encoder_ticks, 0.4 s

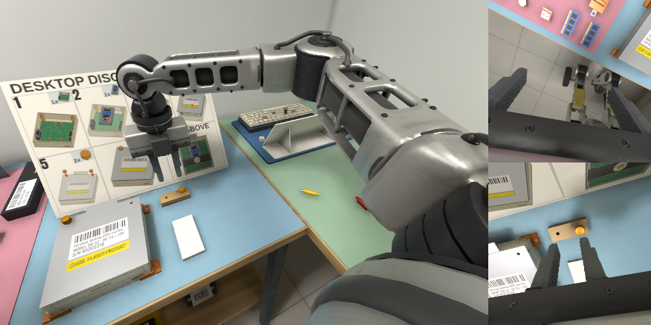R joints 101 35 -100 89 -81 86 -111, 489 -154 85, 0 1 -100, -26 -97 -1, 28. L joints -21 134 42 107 132 -89 40, 371 253 257, 0 0 -100, 0 -100 0, 110. Torso joints 308. Head -40 38. Camera 106 -55 394, 60 -51 -62, -64 -77 0
3196,2443,914,3065,1127,3030,783,28,1806,3568,2521,3263,3548,1036,2509,110,308,1594,2481

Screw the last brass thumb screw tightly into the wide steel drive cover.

3169,2477,903,3086,1101,3007,518,28,1807,3569,2522,3261,3549,1033,2507,110,307,1595,2481
